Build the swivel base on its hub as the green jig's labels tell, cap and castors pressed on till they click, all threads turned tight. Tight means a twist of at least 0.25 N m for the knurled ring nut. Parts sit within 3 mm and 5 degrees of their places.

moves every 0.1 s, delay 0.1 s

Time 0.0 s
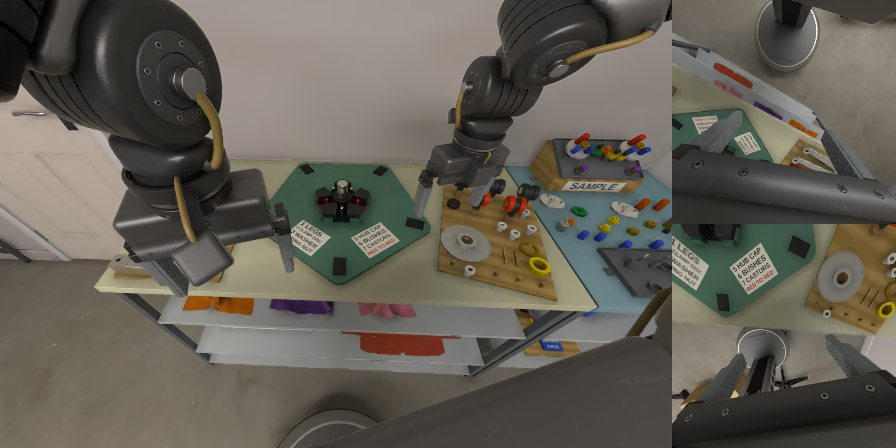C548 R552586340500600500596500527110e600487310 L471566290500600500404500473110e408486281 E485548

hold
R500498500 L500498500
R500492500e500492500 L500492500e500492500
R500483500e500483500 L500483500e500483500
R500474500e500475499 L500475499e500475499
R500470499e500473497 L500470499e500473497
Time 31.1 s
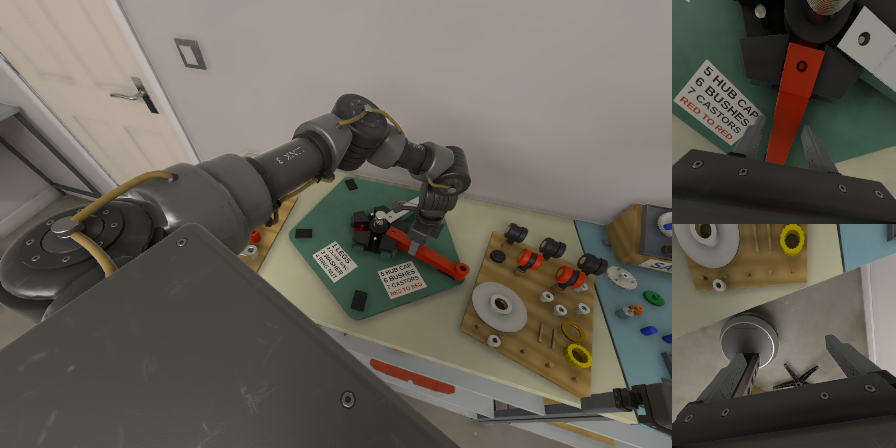C552 R615628252500600500592500460110e641519213 L557660358501600500557500582051e500559357 E539552

R499500500499500500500 L435482503499496500500
L426496503499495500500
L425500503500495500500
L425502502500495501500e431496517
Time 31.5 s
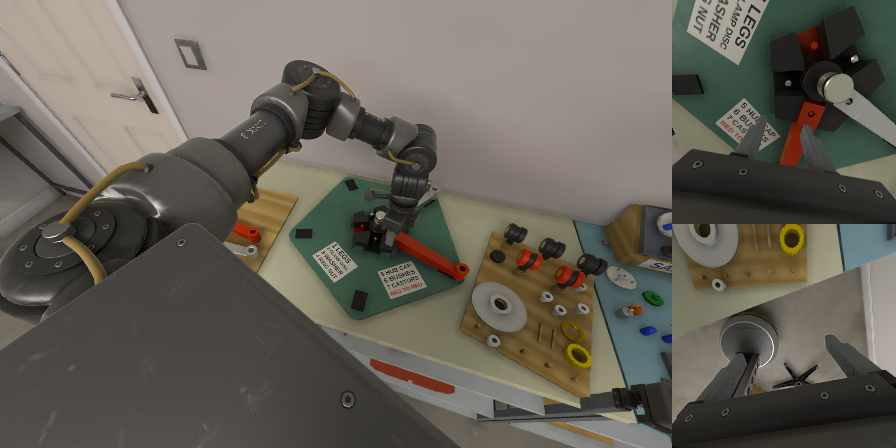C552 R615629252500600499592499460110e642519214 L534653359502600500552499586048e476556367 E539552

L426501501500495501500e431494512
L426500501499495501500
L426501502499494501500
L426501503500495501500
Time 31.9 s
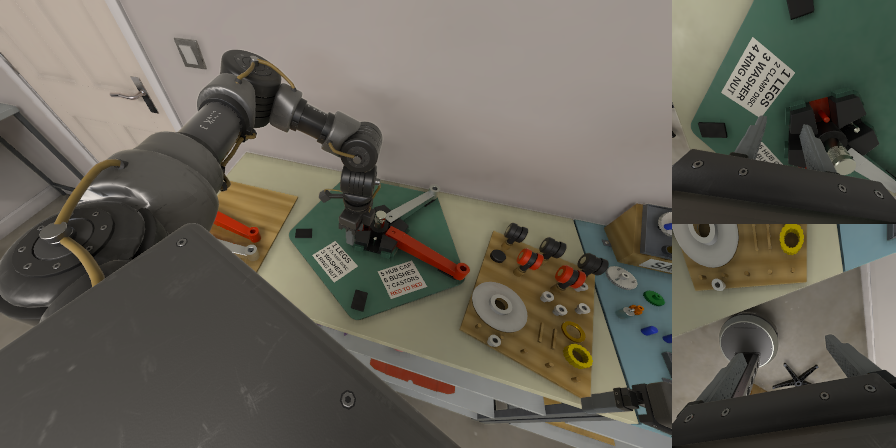C552 R615628252500600499592499460110e641519214 L506652360501600500546500589048e449554371 E539552

L426502503500495500500
L426501502500495500500e426498485
L426501501500495501500e427497480
L426500502500495501500e429496474
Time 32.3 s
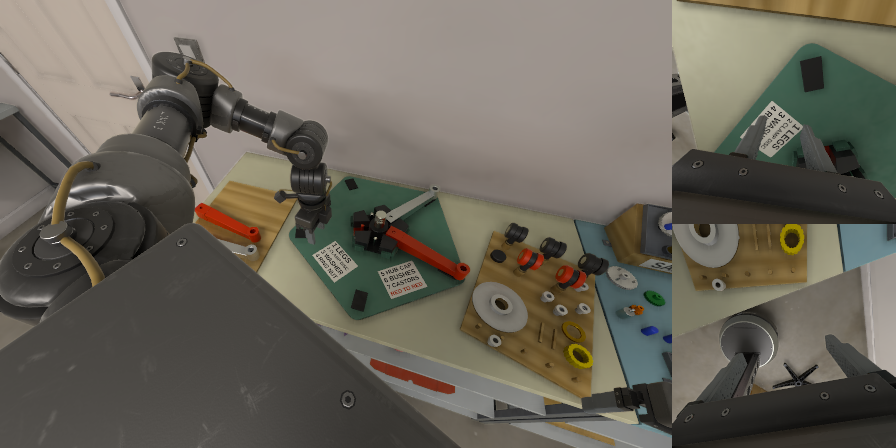C552 R615628252500600499592499460110e642519214 L478653361501600500540500592048e421554365 E539552

L427501502500495500500e428498467
L426501503500494500500e429498461
L426501502500495500500
L426501502500495501500
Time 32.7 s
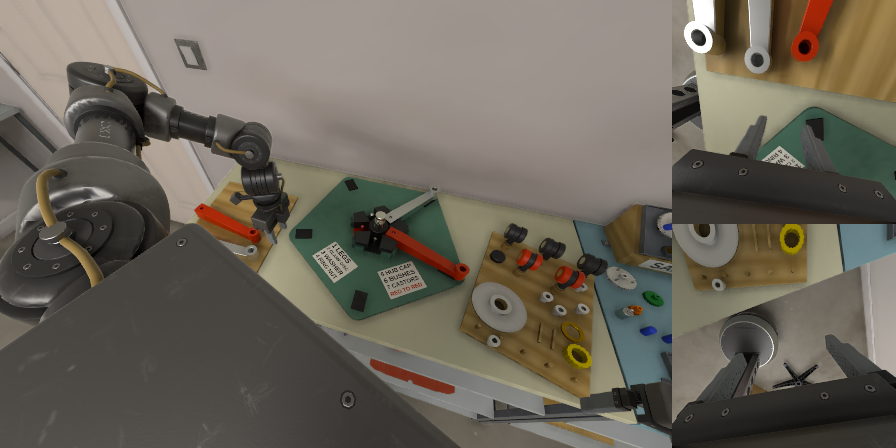C552 R615629252500600499592499460110e642519214 L450654361501600500533500594048e395554351 E539552

R500499500 L426501502500495501500
L427501502500495501500
L427502502500495500500
L431505502500495500500e468501456
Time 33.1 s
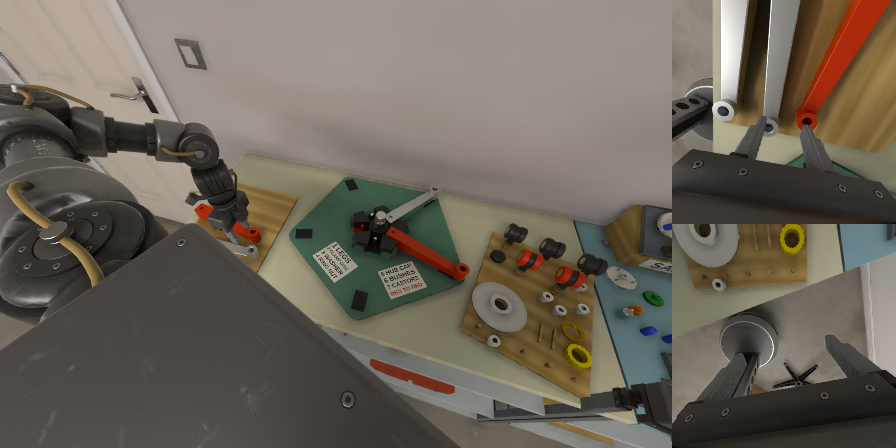C552 R615628252500600499592499460110e642519214 L422654362501600500527500596048e376553333 E539552

L437510502500495500500
L458516502
L479518501
L496513501
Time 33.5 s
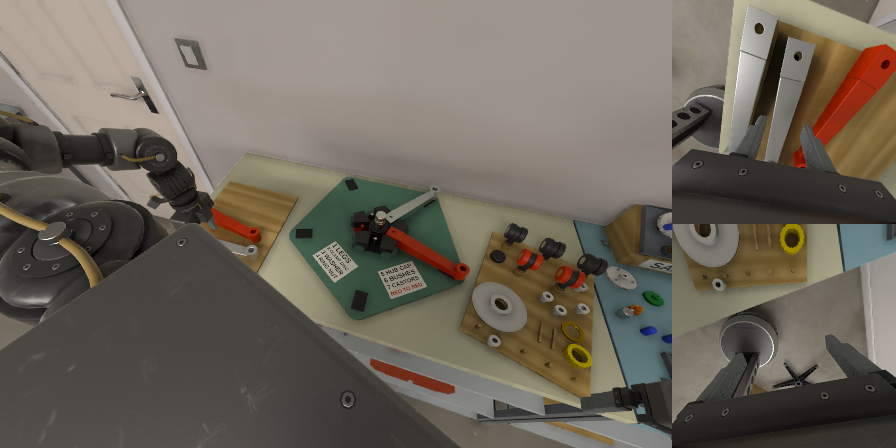C552 R615628252500600499592499460110e642519214 L402659363501600500523500597048e371553325 E539552

L501506500
L501502500
hold
hold
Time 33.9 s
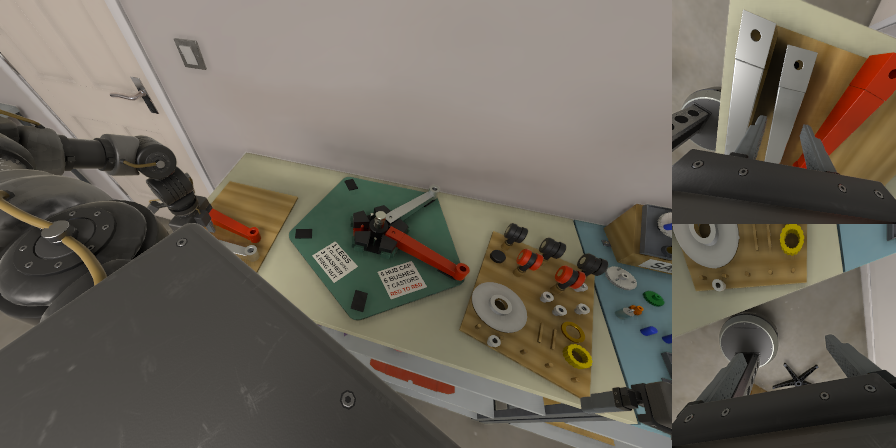C552 R615628252500600499592499460110e641519214 L401661363501600500523500597048e371553325 E539552

hold
hold
hold
hold
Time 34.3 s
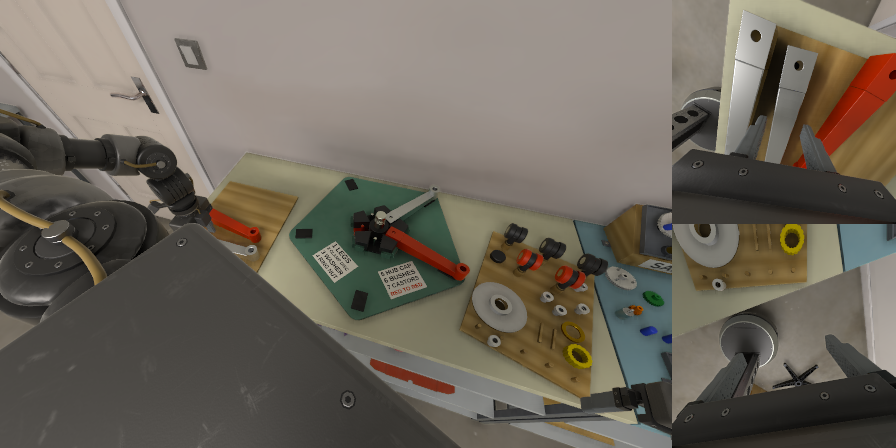C552 R615628252500600499592499460110e642519214 L401661363501600500523500597048e371553325 E539552

hold
L501500500
hold
hold
hold
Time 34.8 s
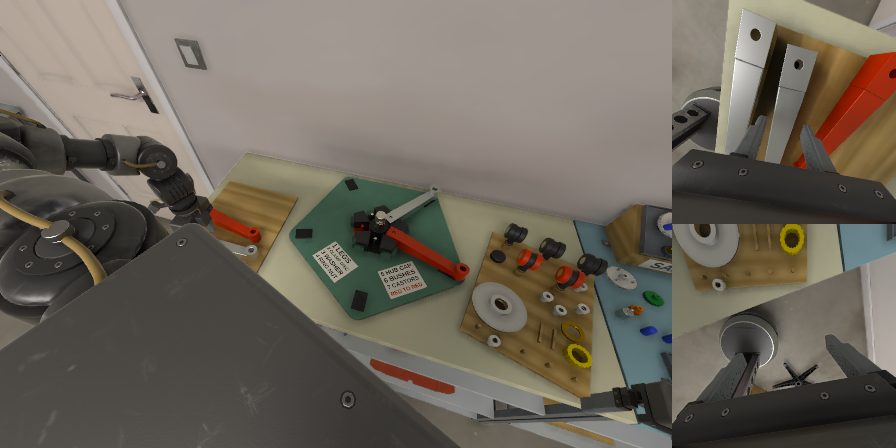C552 R615628252500600499592499460110e642519214 L402661363501600500523500597048e371554326 E539552

L500513499
L500526499500500501500
L500532499
L500528500
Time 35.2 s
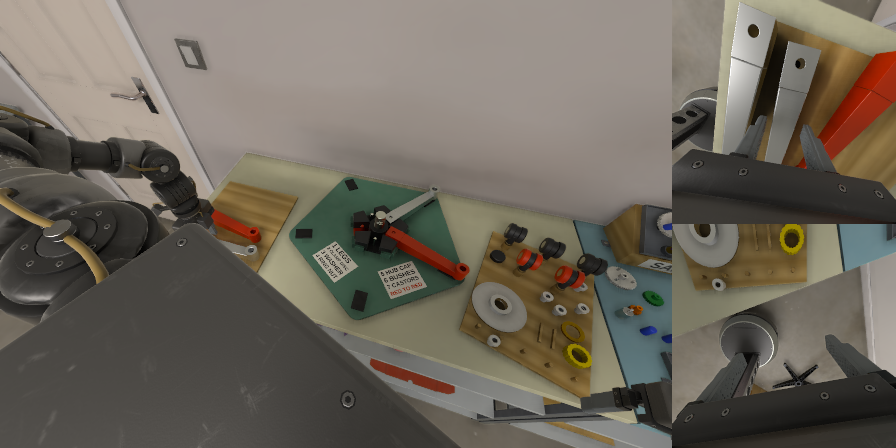C552 R615628252500600499592499460110e642519214 L402667363500600500523500597048e375554331 E539552

L500518500
Le505500508
hold
hold
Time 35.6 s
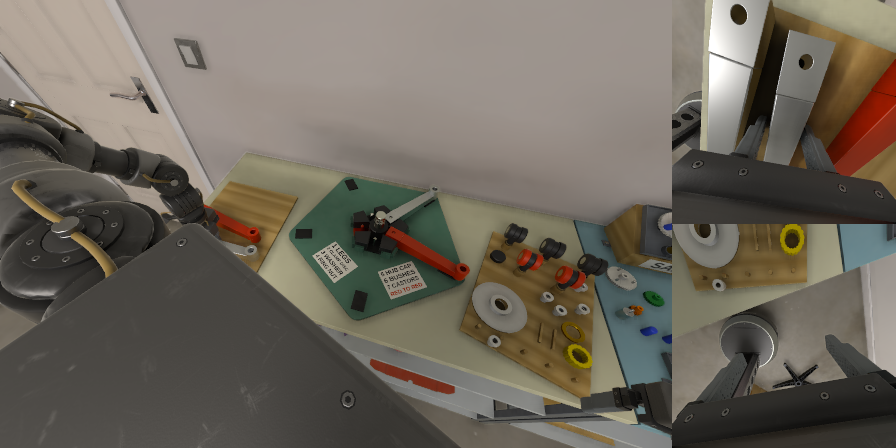C552 R615628252500600499592499460110e642519214 L402674363500600500523500597048e378555334 E539552

hold
L500500500500500500474
hold
hold
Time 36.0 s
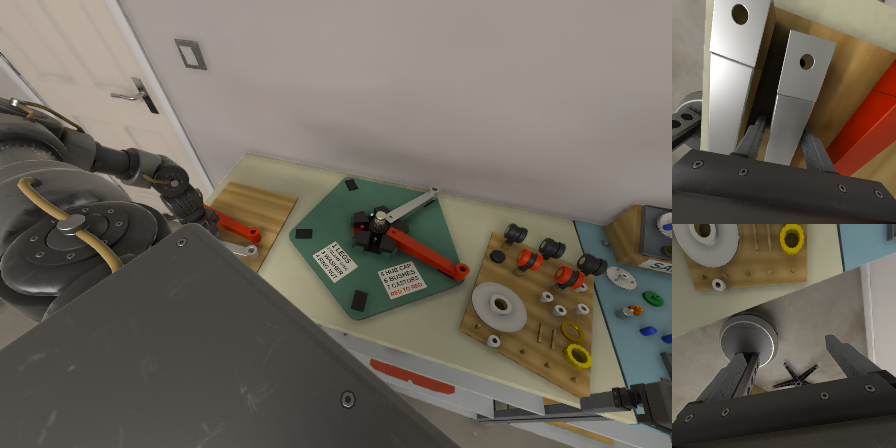C552 R615629252500600499592499460110e642519214 L402674363500600500523500597048e378555334 E539552

hold
L500500500
hold
hold
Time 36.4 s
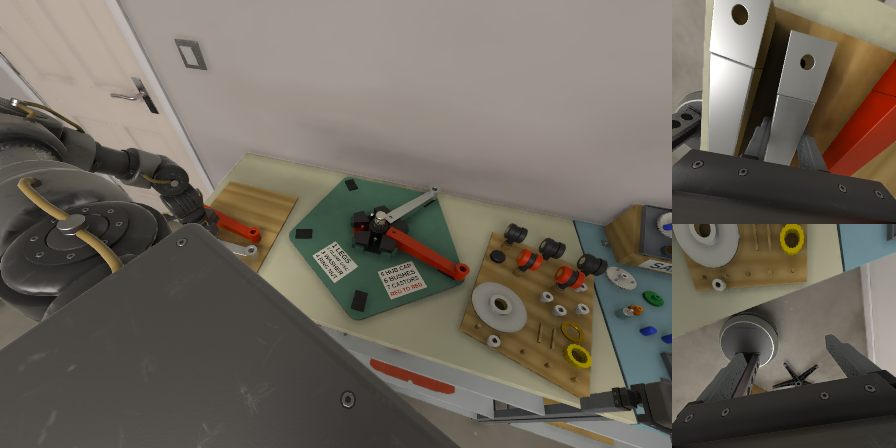C552 R615628252500600499592499460110e642519214 L402674363500600500523500597034e378555334 E539552

hold
L501485500
L503469502500498500500
L513452509500492499500
L525446517500486499500
L541457529500478500500
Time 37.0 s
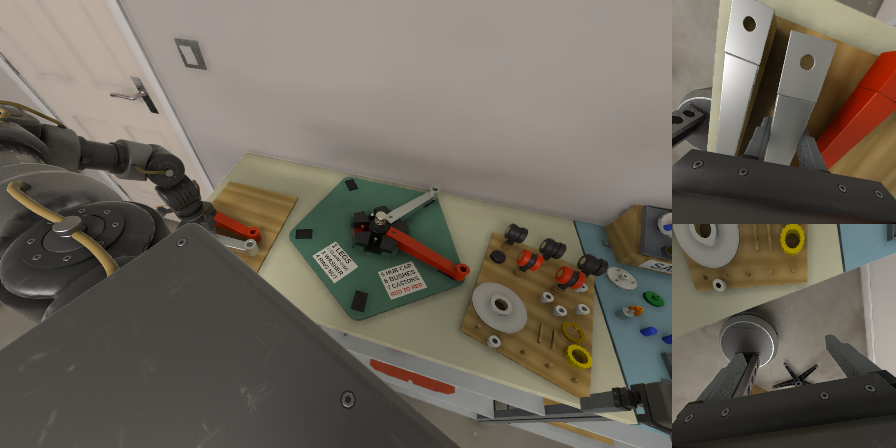C552 R615628252500600499592499460110e642519214 L405662364500600500517500599034e374553329 E539552

L553474537500472500500
L561490543500467500500
L564496543500466500500
L564498539500466500500
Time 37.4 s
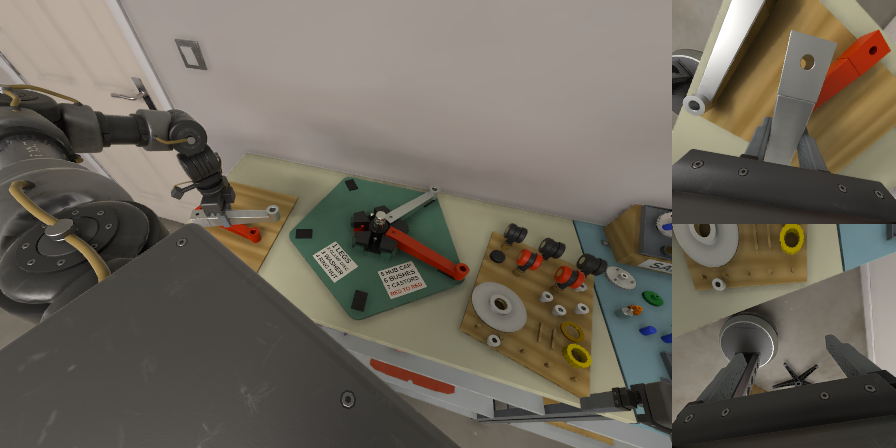C552 R615628252500600499592499460110e642519214 L423653378500600500480500598034e387553344 E539552

L566498536500466499500
L566498532501465499500
L568498530501465499500
L569498528501465500500
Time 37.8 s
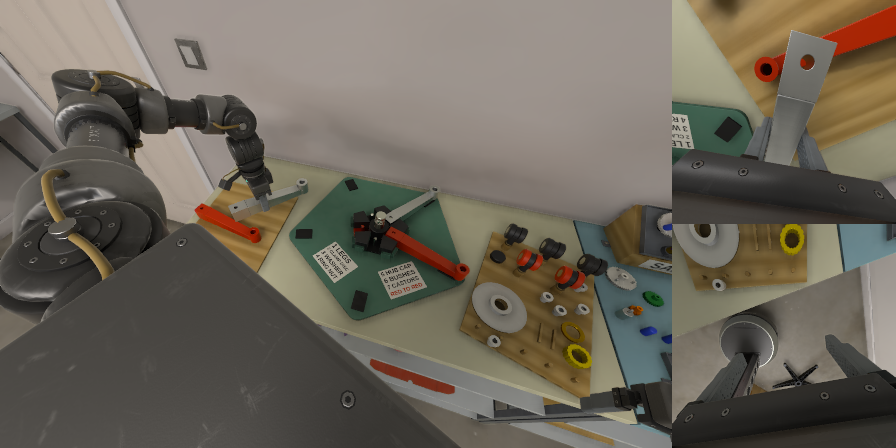C552 R615628252500600499592499460110e642519214 L448653392500600500439500579034e409556360 E539552

L571498525500465500500
L571498522500465500500
L572498519501465500500e569507516
L572498515501466500500e569506510
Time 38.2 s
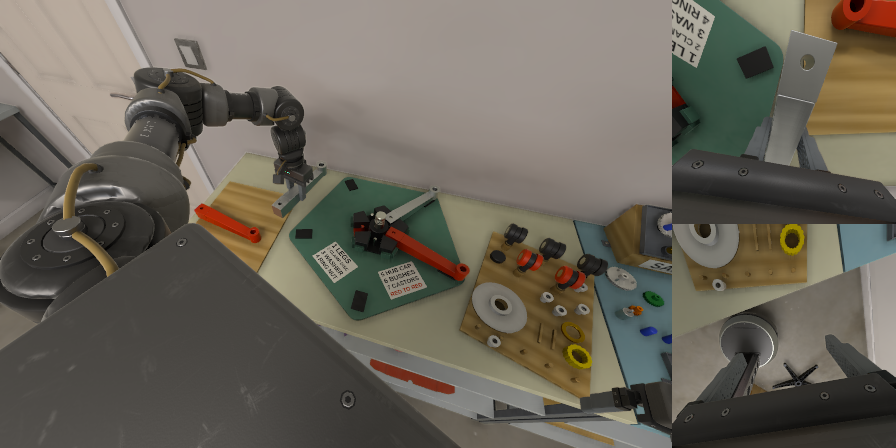C552 R615628252500600499592499460110e642519214 L474653401500600500410500543034e434560368 E539552

L574498512502466499500e572507507
L574498510501466499500
L572499508501467500500
L568503506501469500500
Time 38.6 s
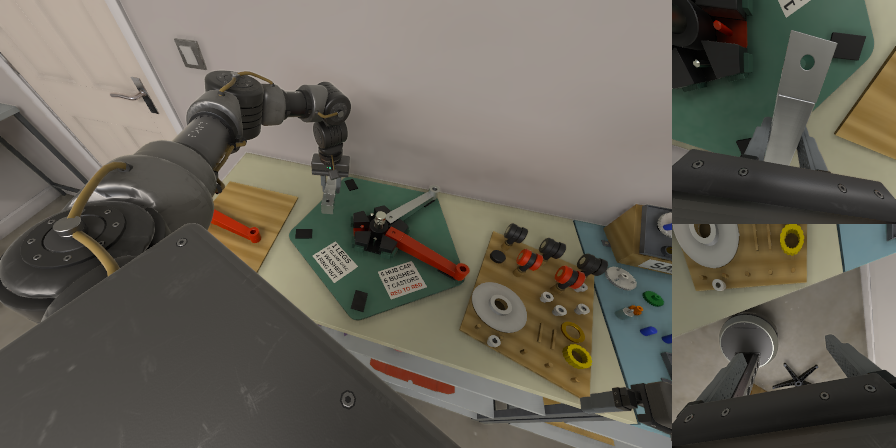C552 R615628252500600499592499460110e642519214 L502653406500600500400500500034e463563369 E539552

L561509505501472501500e588511476
L541515503501481500500
L520516503501491500500
L503513503
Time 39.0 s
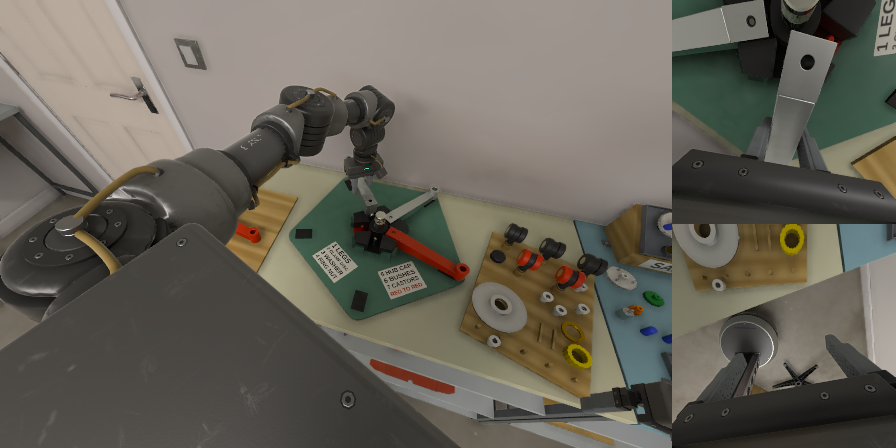C552 R615628252500600499592499460110e641519214 L522656408499600500405500468034e489568361 E539552

L498507502
hold
L499499501501500500500
L500498500
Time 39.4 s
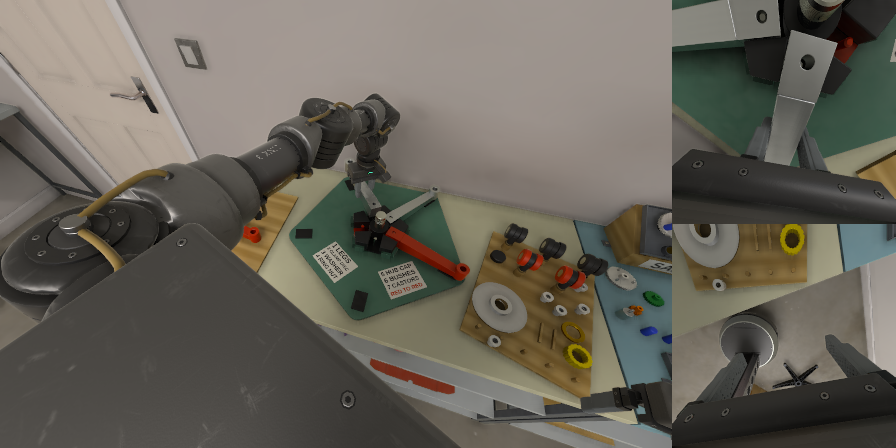C552 R615628252500600499592499460110e642519214 L523660408500600500405500467034e492570359 E539552

hold
hold
hold
hold
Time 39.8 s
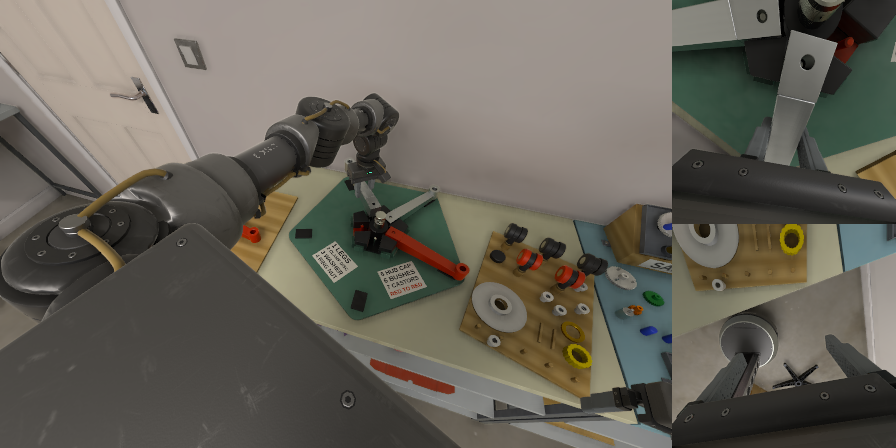C552 R615628252500600499592499460110e642519214 L522659408500600501405500467034e490569360 E539552

L500504500
L500510500
L500515500
L500515501
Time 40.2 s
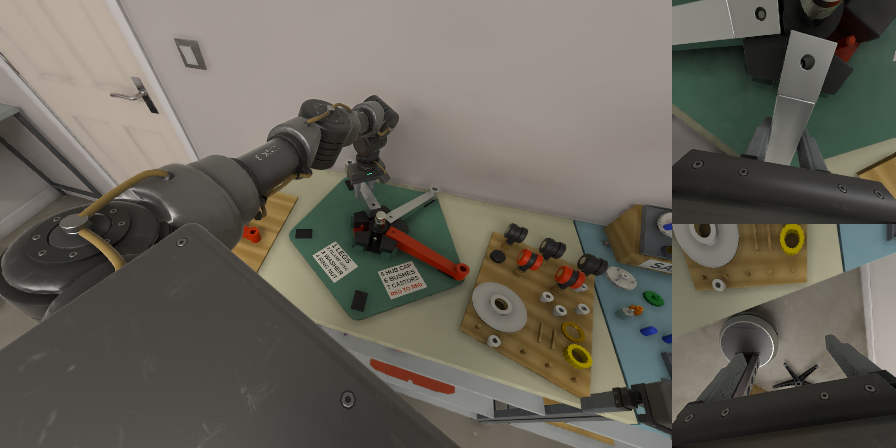C552 R615628252500600499592499460110e642519214 L522662408500600501405500467034e494572358 E539552

L500515501
L500514501
L500514501
L500514500
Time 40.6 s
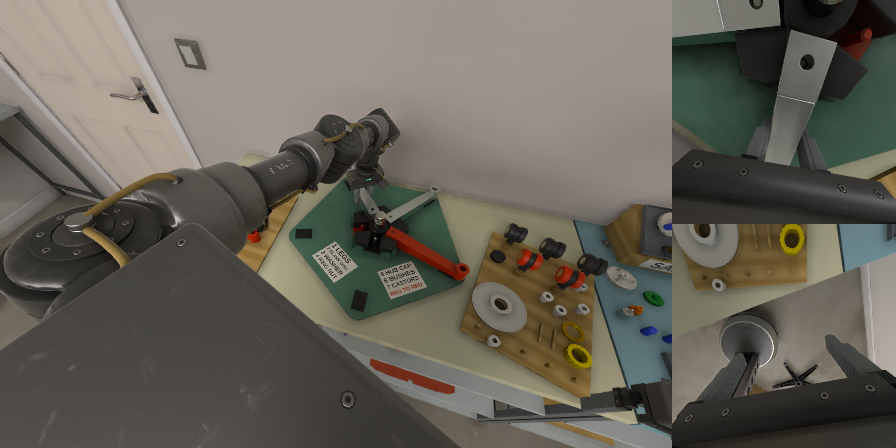C552 R615628252500600499592499460110e641519214 L522668408500600501405500467034e497577354 E539552

L500509500
hold
hold
hold
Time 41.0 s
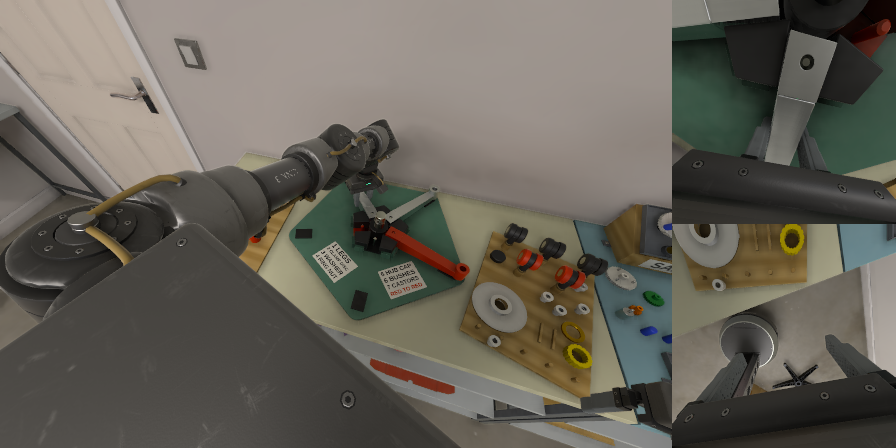C552 R615628252500600499592499460110e642519214 L522671408500600501405500467034e498579353 E539552

L500499500500499500517
hold
hold
hold
L500495500
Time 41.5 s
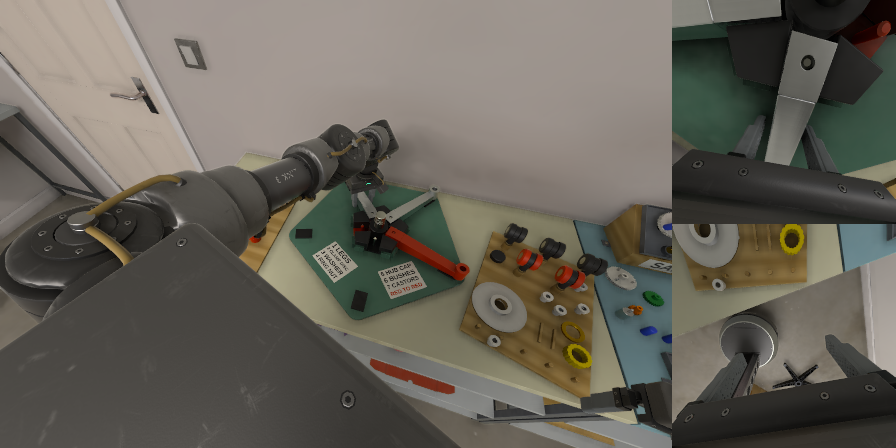C552 R615628252500600499592499460110e642519214 L522671409500600501406500467051e498579354 E539552

L500485500
L499472500e490477514
L499460499e474466523
L499461499e471468523
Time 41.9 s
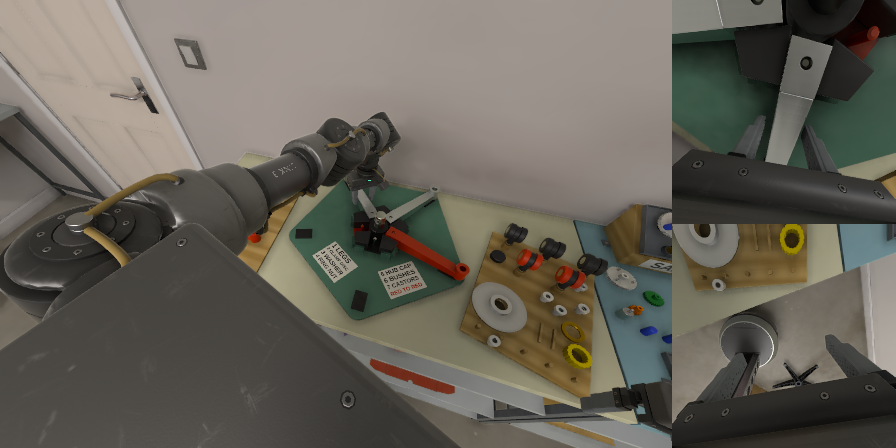C552 R615628252500600499592499460110e641519214 L522665409500600501406500466051e494572358 E539552

L500474500500501500500
L499491499
hold
hold
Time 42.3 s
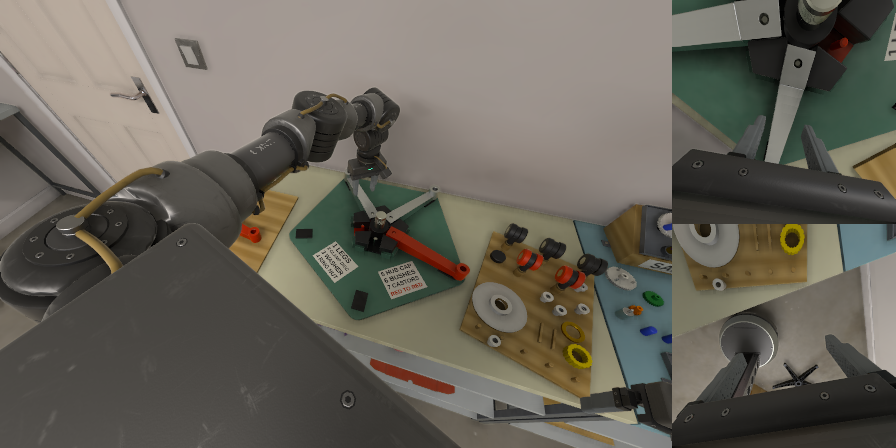C552 R615628252500600499592499460110e642519214 L523656409500600501406500467051e489567361 E539552

hold
hold
hold
hold
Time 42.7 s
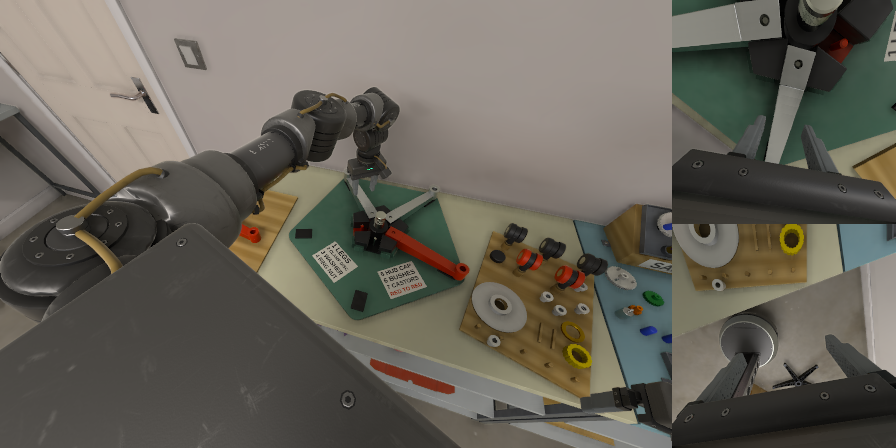C552 R615628252500600499592499460110e642519214 L522656409500600501406500467051e489567361 E539552

hold
L500500500
hold
hold
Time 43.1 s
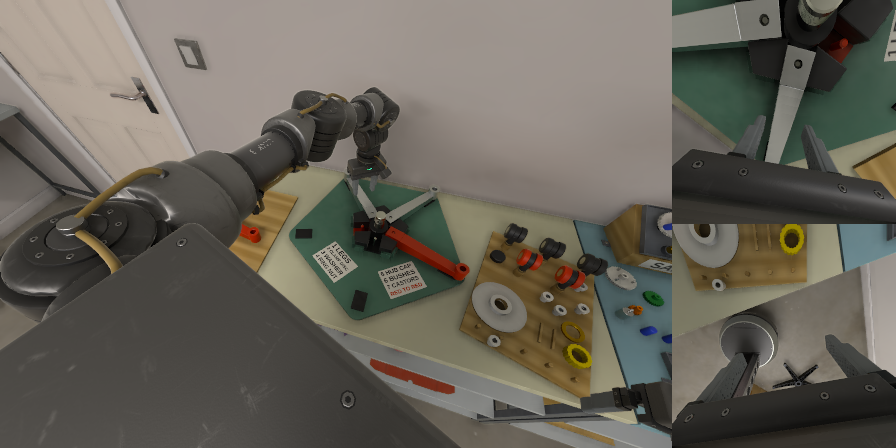C552 R615628252500600499592499460110e642519214 L522656409500600501406500467051e489567361 E539552

B500500504
B500500514
B500500529
L498500501 B500500545
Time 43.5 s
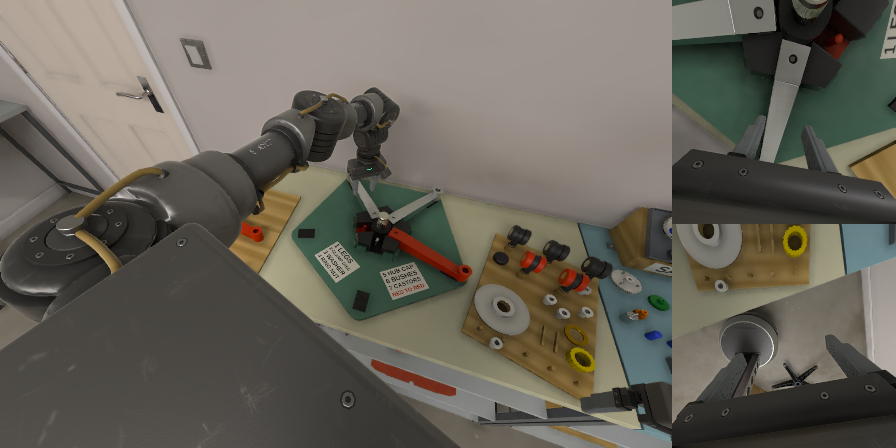C552 R615628252500600500592500460110e641519214 L522656409499600501406500467051e488567362 E539552

R498499502 L496501501 B500500558
L496501502 B500500567
R498499502 B500500574
L499500500 B500500576
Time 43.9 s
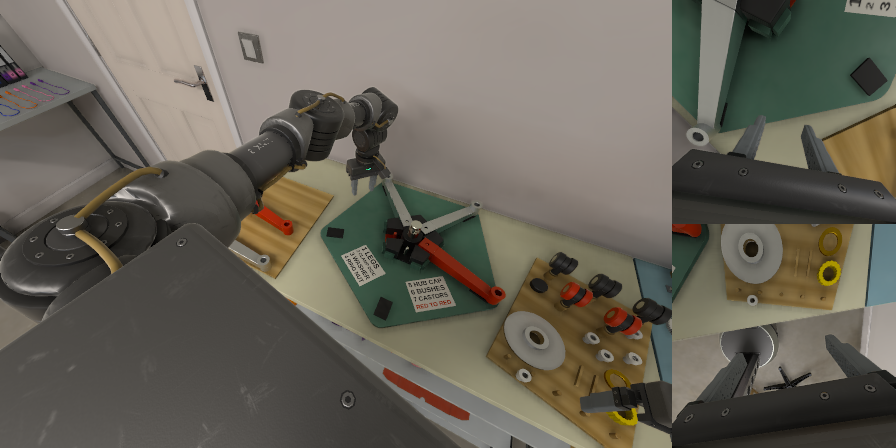C552 R615628252500600499592499460110e642519214 L522656409500600501406500467051e488567361 E539552

B500500575
B500500570
B500500562
B500500551
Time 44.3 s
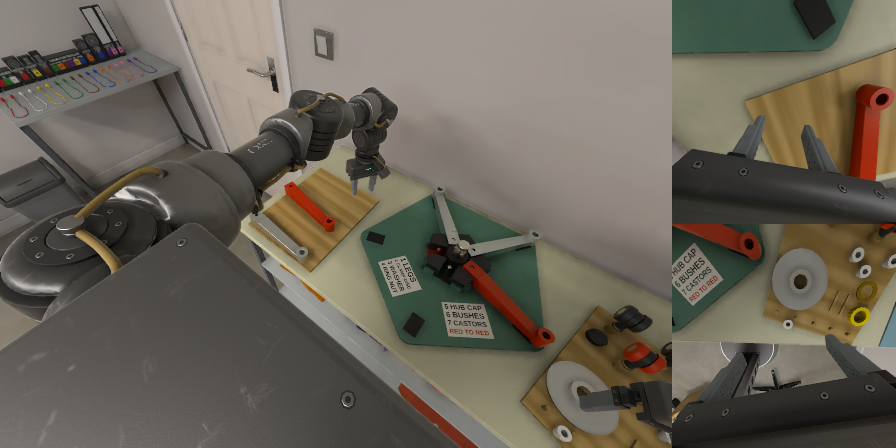C552 R615628252500600499592499460110e642519214 L522656409500600501406500467051e488567362 E539552

L501499499 B500500538
R501501498 L502499499 B500500522
L503499498
R502501497 L504499498
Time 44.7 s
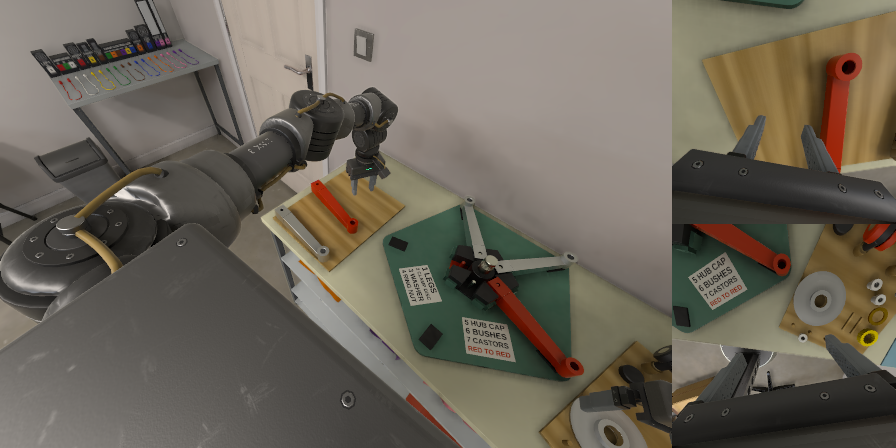C552 R615628252501600499592499460110e642519214 L522656409500600501406500467051e489567361 E539552

R501500498
hold
hold
L498500501
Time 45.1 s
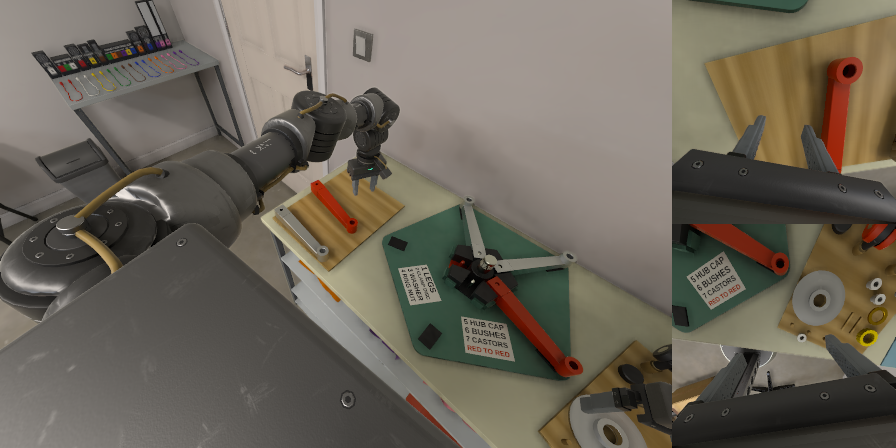C552 R615628252500600499592499460110e641519214 L522656408500600501406500467051e489567361 E539552

hold
hold
hold
E495500
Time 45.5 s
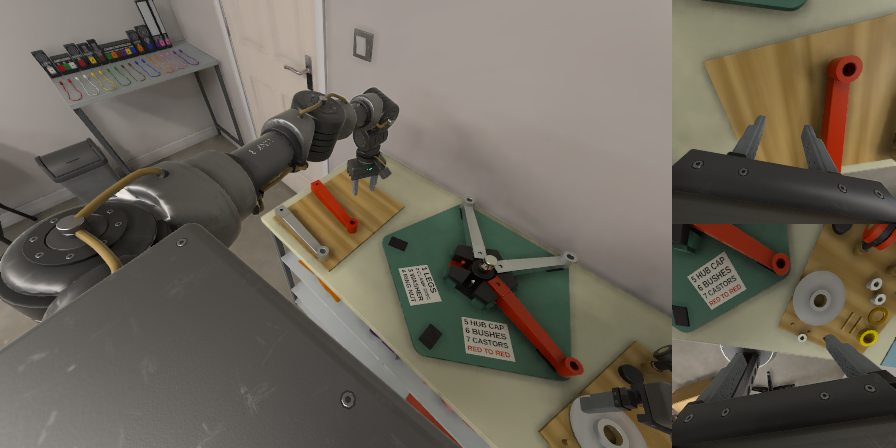C552 R615628252500600499592499460110e641519214 L522656409500600501406500467051e489567362 E539552

E474500
E443500
E413500
E399500
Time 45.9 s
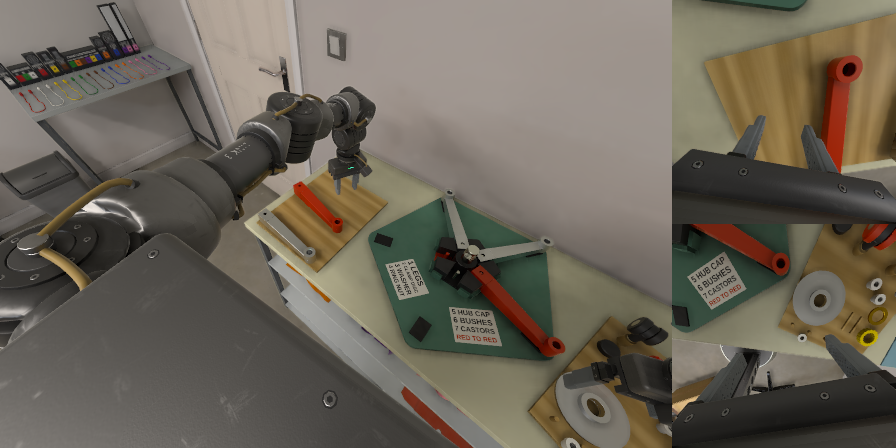C552 R610628272501600499597499477110e643519239 L491656410499600501413500451051e466567357 E529552

E406500
E435500
hold
hold
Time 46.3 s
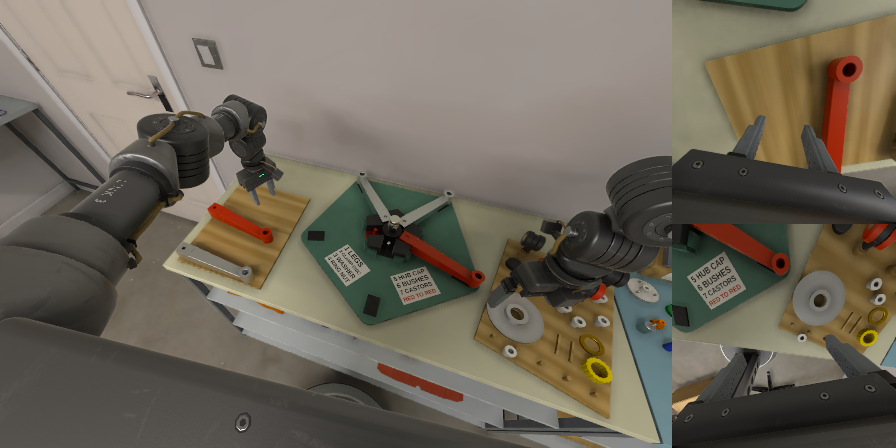C552 R591628304501600500600499509110e632519284 L434656398499600501433500426051e428567340 E510552

hold
hold
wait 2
L496500498500510500500
R501500499501500501500 L493499496500522500500
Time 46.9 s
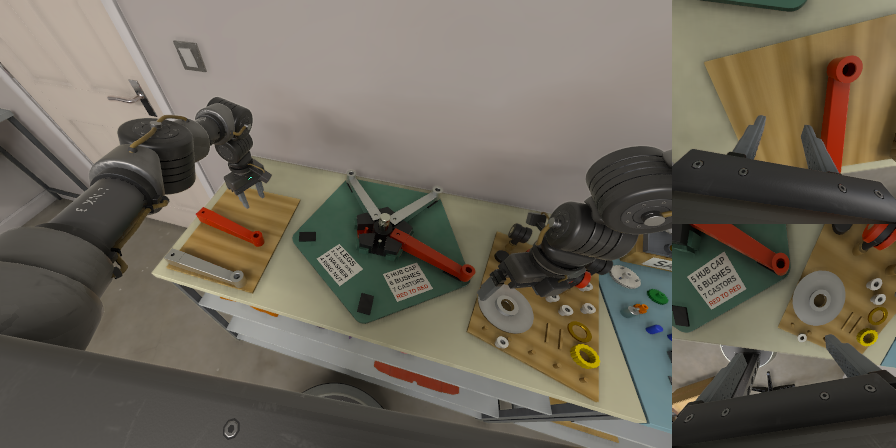C552 R590628306501600500599499511110e632519286 L432656396499600501434500425051e425567339 E509552

L488499494500536500500
L485498492500545500500
R500500500 L484499491500550500500
L483499491500551500500
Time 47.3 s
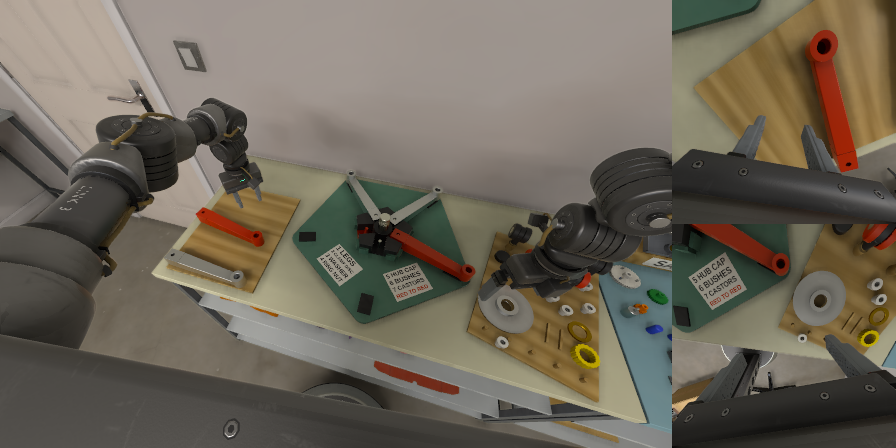C552 R590628306500600500599500510110e633519285 L427656394499600501407500464051e415564338 E509552

L484499492499551500500e480486495
L484499492499551500500e482485496
L484499491499551500500e484484496
L483499491500551500500
